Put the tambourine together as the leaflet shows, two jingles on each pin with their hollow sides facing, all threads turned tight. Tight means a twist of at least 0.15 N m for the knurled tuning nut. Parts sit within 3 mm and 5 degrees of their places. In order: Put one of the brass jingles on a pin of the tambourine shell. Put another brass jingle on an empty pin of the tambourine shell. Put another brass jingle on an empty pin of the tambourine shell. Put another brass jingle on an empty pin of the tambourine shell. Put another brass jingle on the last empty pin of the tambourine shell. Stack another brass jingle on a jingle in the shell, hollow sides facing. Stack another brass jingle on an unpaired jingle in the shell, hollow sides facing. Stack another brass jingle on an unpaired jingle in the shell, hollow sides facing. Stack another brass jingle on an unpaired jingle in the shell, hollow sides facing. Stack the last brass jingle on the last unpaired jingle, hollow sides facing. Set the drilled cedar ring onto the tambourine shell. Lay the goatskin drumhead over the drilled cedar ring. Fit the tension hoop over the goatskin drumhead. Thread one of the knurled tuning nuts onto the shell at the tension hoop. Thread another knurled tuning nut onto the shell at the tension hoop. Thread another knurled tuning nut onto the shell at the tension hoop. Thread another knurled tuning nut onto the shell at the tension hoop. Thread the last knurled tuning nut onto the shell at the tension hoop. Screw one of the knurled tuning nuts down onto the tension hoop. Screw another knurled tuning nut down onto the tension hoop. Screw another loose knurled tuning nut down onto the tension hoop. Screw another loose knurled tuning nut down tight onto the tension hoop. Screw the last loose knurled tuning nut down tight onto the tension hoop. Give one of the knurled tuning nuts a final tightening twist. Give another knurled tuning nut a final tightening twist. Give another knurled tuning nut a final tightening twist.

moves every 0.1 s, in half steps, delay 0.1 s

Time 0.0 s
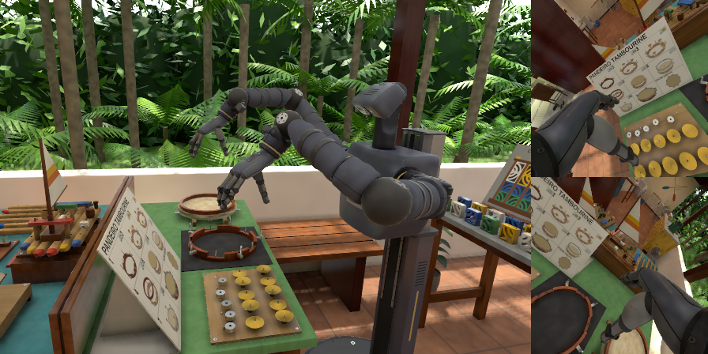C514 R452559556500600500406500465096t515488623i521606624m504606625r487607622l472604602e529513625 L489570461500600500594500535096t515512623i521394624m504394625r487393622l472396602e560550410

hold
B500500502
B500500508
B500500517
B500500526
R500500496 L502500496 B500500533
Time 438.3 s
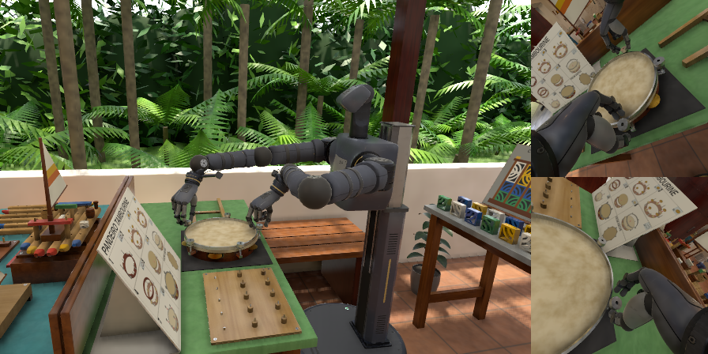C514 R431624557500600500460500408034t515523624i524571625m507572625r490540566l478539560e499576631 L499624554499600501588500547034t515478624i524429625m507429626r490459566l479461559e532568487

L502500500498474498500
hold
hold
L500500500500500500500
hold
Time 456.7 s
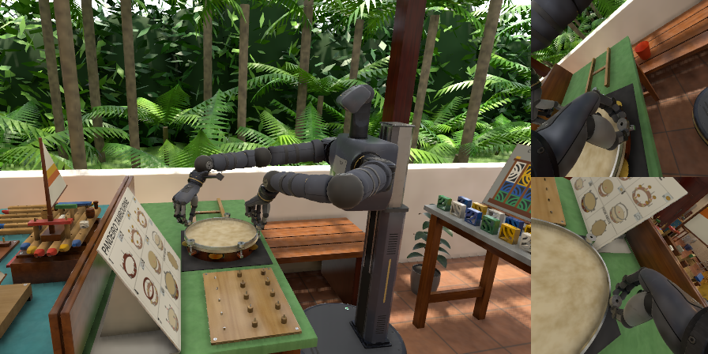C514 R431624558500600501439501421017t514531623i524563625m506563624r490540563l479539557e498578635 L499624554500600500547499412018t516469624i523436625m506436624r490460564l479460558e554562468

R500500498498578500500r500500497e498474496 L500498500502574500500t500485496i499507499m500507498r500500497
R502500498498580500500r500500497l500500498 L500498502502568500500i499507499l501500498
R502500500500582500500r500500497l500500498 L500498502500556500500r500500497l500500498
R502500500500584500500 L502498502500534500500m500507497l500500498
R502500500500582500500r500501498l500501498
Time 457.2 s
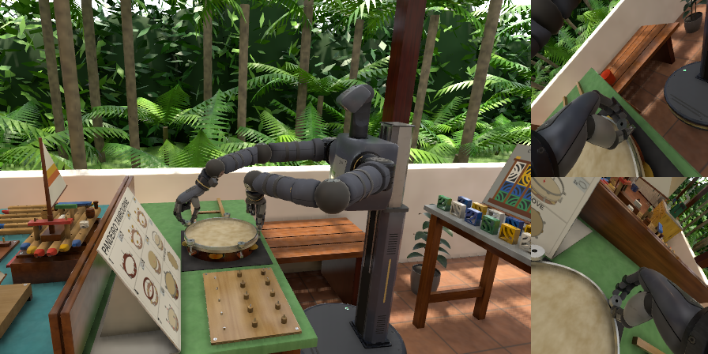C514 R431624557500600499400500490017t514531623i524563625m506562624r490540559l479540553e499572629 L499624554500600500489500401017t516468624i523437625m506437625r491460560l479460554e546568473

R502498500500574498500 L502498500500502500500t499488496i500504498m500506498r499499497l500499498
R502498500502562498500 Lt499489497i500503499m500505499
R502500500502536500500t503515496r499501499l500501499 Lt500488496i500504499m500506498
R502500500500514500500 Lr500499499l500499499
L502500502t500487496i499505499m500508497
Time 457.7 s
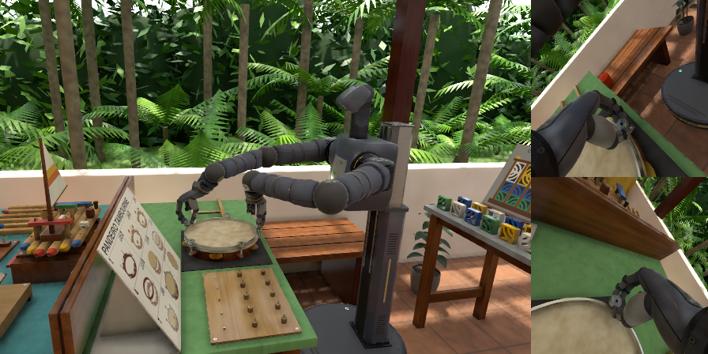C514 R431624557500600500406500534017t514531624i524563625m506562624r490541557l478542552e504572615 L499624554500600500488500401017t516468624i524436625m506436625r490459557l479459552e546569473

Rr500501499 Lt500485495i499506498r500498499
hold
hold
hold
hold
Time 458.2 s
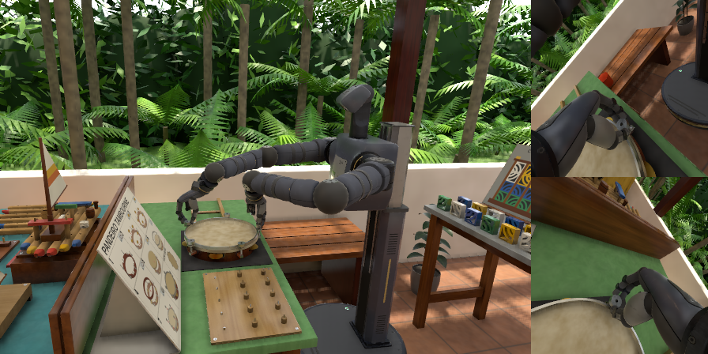C514 R431624557500600500406500535017t514531624i524563625m506562624r490542556l478542551e504572614 L499624554500600500488500401017t515468624i524437625m506437625r490457556l478458551e546569473

hold
R502502500500496500500t501508498i499495499m500497499 L502498500500498500500t500492497i500503499m500504498
R502502500500492500500t500501500i500499500m500499500 L502498500500494500500t500499500i500501500m500501500e502492496
R500500500500484500500t500499500i500501500m500501500 L502500500500486500500t500501500i500499500m500499500e508490494
R500502500500470500500t500497500i500502500m500503500 L502500500500478500500t500502500i500497500m500497500
R500502500500450500500t500497500i500504500m500504500e477498561 L500500500500464500500t501503500i500496500m500496500
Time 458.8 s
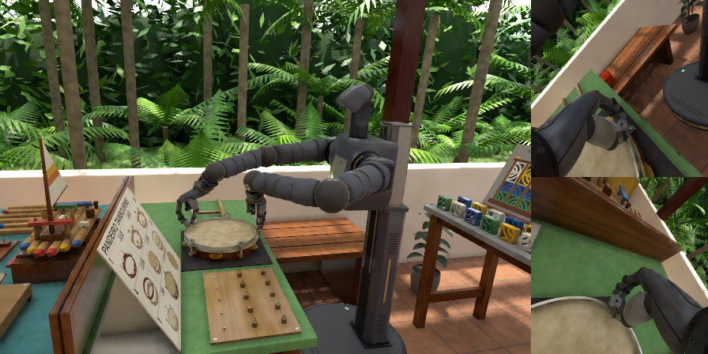C514 R431624557500600500404500528019t514530624i524564626m506563625r490542556l478542551e503572616 L499624554500600500493500400019t515470624i524437625m506436625r490457556l478458551e547567472

R500500500500434500500t500494500i500506500m500506500r500499502l500499501 L498500500500450500500t500506500i500494500m500494500r500501502l500501501
R500498502500424500500m500505500r500499504l500498503 L500500500500442500500t500506500
R500500502500420498500r500499503l501497504 L500500500500440500500i500496500r500502506l500502505
R500500502498428500500m500502501r500499506l501499505 L500498500500446500500r500501504l500501504e516474491
R498498500498444502500t501499501e495504530 L500498500500458500500
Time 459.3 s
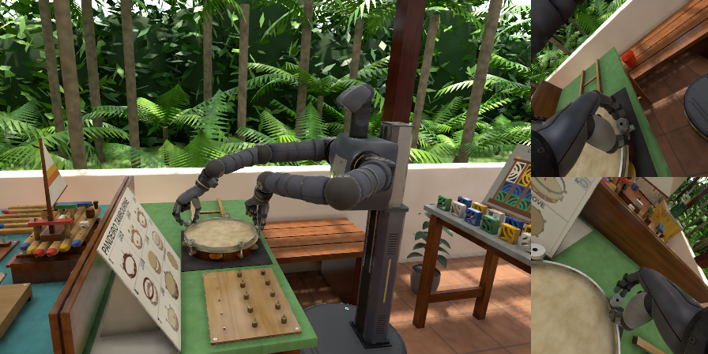C514 R431625557501600501405501468032t514524624i524571626m506570625r490541560l478540554e498574633 L499624554500600500538500408032t515477624i524430625m506429625r490459559l478460553e553563468

R500500500496468506500r500500504l500500503 L500500500504476502500r500500502l501500502
R500500502494490508500r500500502 L502500498508492506500
R502500500r500500502l500500502 L502500498r500500502
Rt500499500 L500500498504500502500r500500502l500500502
R500502500500500502500 L498500500502500500500r500500502
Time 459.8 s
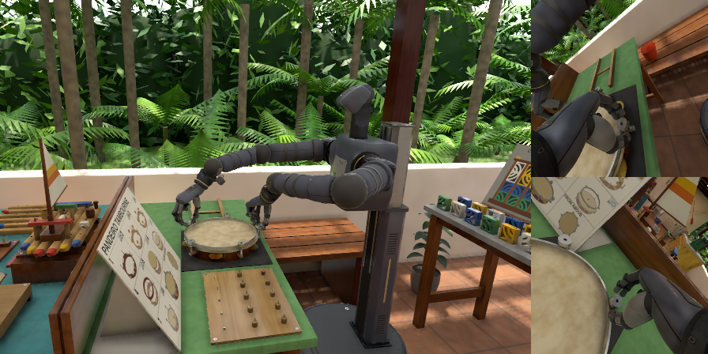C514 R431624557496600497418495444033t515523625i524571626m506571626r490540565l478539559e497575640 L499624554497600504556505417034t515477624i524429625m506429625r490459563l479461557e556562466

Lr500500502
R500502500500500500500 Ll500500501
hold
Rt500499499
hold
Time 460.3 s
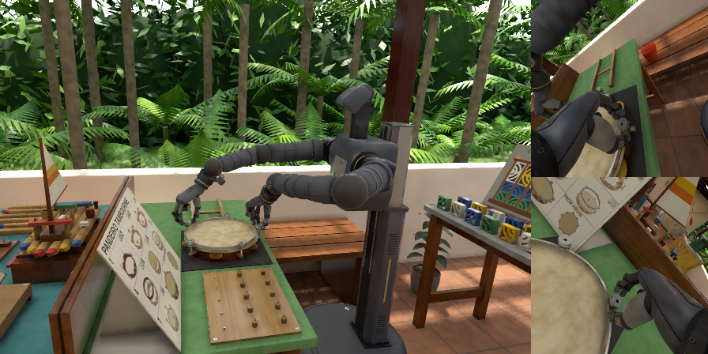C514 R431624557496600497418495444034t515522624i524571626m506571626r490540566l478539560e497575640 L499624554497600505556505417034t515477624i524429625m506429625r490459566l478461559e556562466

Rt500505500i500495500m500495500 Lt500497500i500503500m500504500
Rt500511501i500487500m500488500 L500500502t500489500i500510500m500512500
R498500500i500487500m500487500 L498502504t500489500i500510500m500512500
Rt500511500i499493500m500494500 L496502504t500490500i500510500m500505500
Rt501505498i498496498m500497498 Lt500496499i499500500m500502499
R500502502t502516493i498492496m500493495r500500497l501500498 Lt502484494i499503498m500506496r500500498l501500498
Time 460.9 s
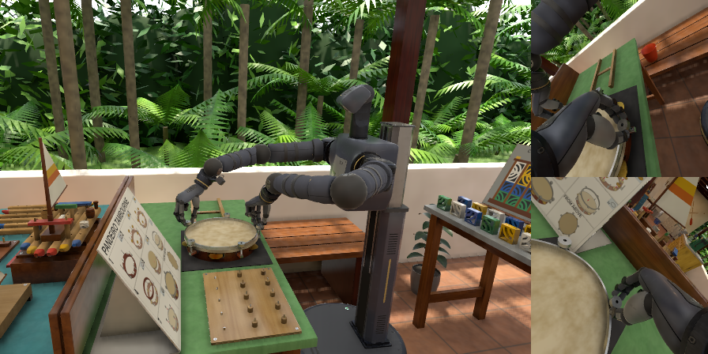C514 R431624557496600497418495444018t515530625i524562627m506562627r490540566l478539560e497575640 L499624555497600505556505417019t515471625i524438626m506438626r490459566l478461559e556562467

Rt503523491i498488495m499489494 Lt503473489i498508496m500511494r500500497
Rt503524490i498486495m499488494r500500497l501500497 Lt503471488i498511496m499512494l501500497
R500500502500502500500t503526490i497486495r500500497 L500500502500502500500t503471488i498512496m499513494r500500497
R498498500500512500500t503527489i497485494m500486494r500500497l500500498 L500500502500512500500t503472489r500500497l501500498
R500498500500522500500r500500497l500500498 L498500502500522500500r500500497l500500498
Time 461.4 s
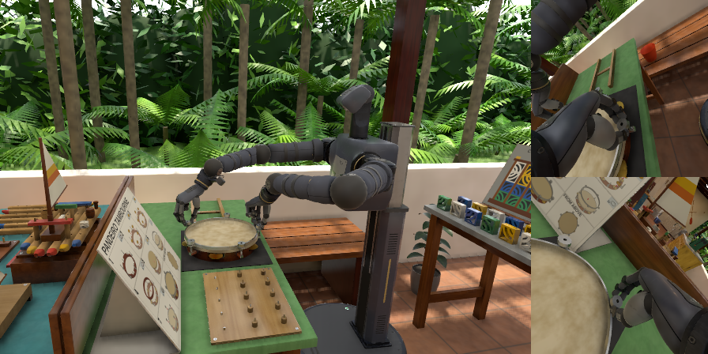C514 R431625557496600497417495445015t515532624i525561625m506562625r490540562l479539556e497575640 L499624555497600504554505416016t516469624i523438625m506438625r490459562l479461556e556562467

R500498500500534500500r500500497l500501498 L500500502500534500500t502472489r500500497l500500498
R500498500500542500500 L502500502500542500500
R502498502500546502500t504527489r500501497l500501498 L502500502502546500500m500512495r500499497l500499498
R502498502500546500500 L502500502502546500500
R502498500500544500500 L504500502500544500500e477508517
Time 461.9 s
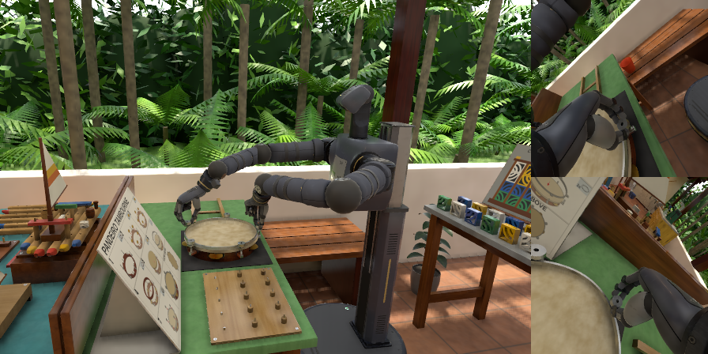C514 R431625557495600499403495478015t514531624i525561625m507562625r490541558l479541553e498574635 L499624555499600506522506403016t516469624i523437625m506439625r490459558l479460553e553566468

R502498500500540500500r499501499l500501498 L504500504500542500500r499499499l500499499
R504498502500536500500 L504500504500536500500
R502498502500530500500 L504500502500530500500
R502498500500518500500t505527489r500502499 L504500500500518500500
hold
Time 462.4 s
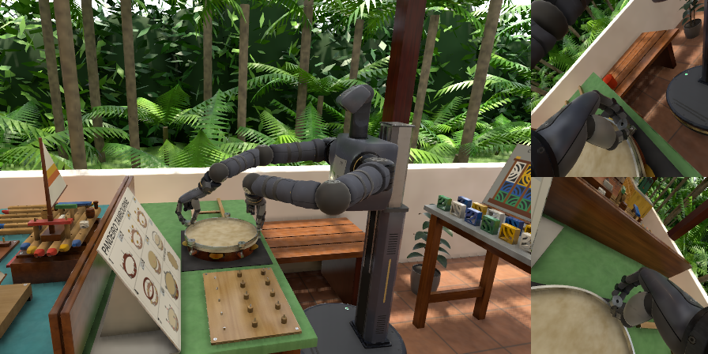C514 R431625557495600500401495511015t514531624i525561625m507562625r490542556l478542551e500573626 L499624555501600506489506401016t516469624i523437625m506439625r490458557l478459552e547569472

L504500500498502500500
hold
hold
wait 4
R500496498
hold
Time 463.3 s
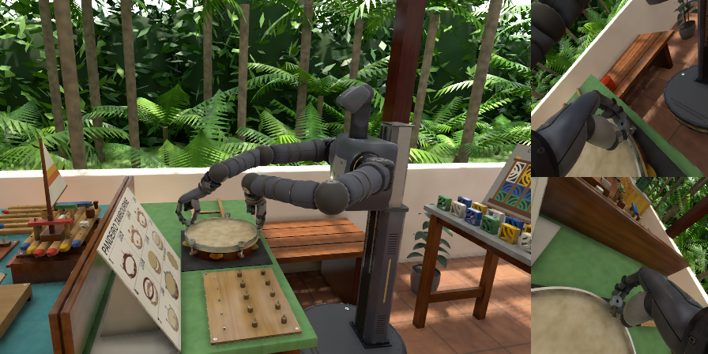C514 R431625557495600500401495512015t515531624i525561625m507561625r490543556l478542551e500573625 L499624555501600505487506401016t516469624i523437625m506439625r490458557l478459552e547569472

hold
Lt501472489r500499499l500499499
L502500500500500500500
hold
hold
hold
L502500500500500500500
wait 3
Rt503520493i497490497m499490496 Lt500480493i499509497m500508497
Rt501506498i499497499m500497499 Lt500494498i500503499m500503499
Rt500499500i500501500m500501500 Lt500501500i500499500m500499500
R502498500t500498500i500502500m500502500 Lt500502500i500498500m500498500
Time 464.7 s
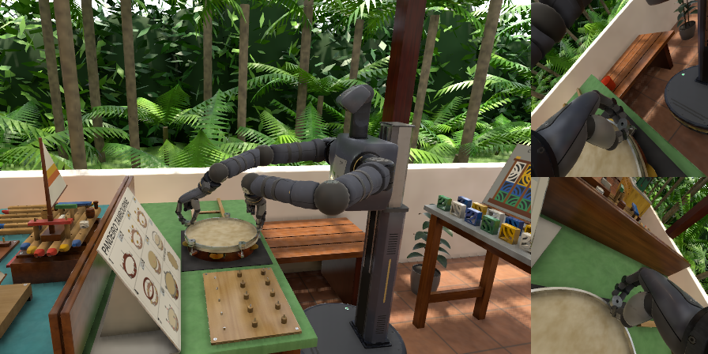C514 R431624557495600500401495512016t515530624i525561625m507562625r490543556l478542551e500573624 L499624555501600506487506401016t515469624i524437625m506439625r490457556l478458551e547569472

Rt500498500i500503500m500503500 Lt500503500i500497500m500497500
Rt500497500i500504500m500505500 Lt500504500i500496500m500495500
Rt500493500i499508499m500509499r500499502l500499501 Lt500507500i500494500m500492500r500501502l500500503
Rt500495501i499506500m500506500r500498506l501498505 Lt500505500r500502506l500501504
Rt500497500r500498504l500498504 Lr500501504l501503506
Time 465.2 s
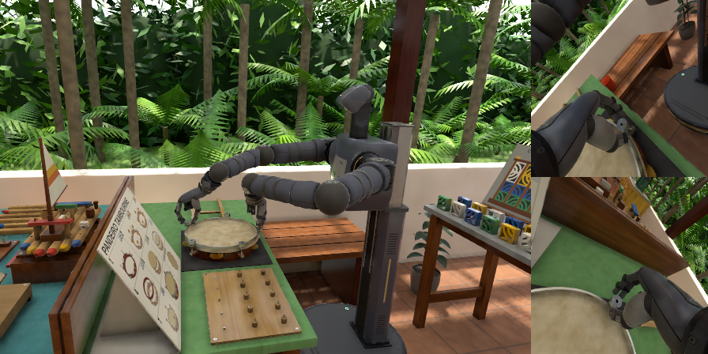C514 R432624557495600500401495512028t515525624i525568625m507569625r490543556l478542551e500573624 L499624555501600506487506401028t515475624i524432625m506432625r490457556l478458552e547569472

Rt500499500r500498506l501498504 Lm500499500r500503504l501502503
Rr500499505l501499505 Lr500502504l500500502
Ri499500500 Ll500500502
R500500502500496500500r500500502 L500498500500496500500
R500500502500486500500r500500501 L500498500498486500500r500499501
